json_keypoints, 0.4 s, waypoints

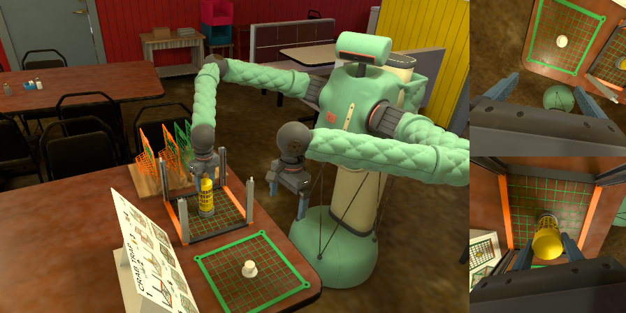R 861 -6 138, 0 0 -100, -98 -18 0, 53. L 799 375 287, 0 0 -100, 0 -100 0, 110. Camera 1337 916 903, -47 -71 -53, -84 55 0
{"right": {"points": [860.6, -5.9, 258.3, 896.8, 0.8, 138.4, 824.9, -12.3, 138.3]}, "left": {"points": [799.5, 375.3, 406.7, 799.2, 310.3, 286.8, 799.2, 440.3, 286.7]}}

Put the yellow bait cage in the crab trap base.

{"right": {"points": [860.8, -5.7, 239.1, 909.2, 2.7, 119.1, 812.6, -14.0, 119.0]}, "left": {"points": [799.5, 375.1, 406.7, 799.3, 310.2, 286.7, 799.1, 440.2, 286.8]}}
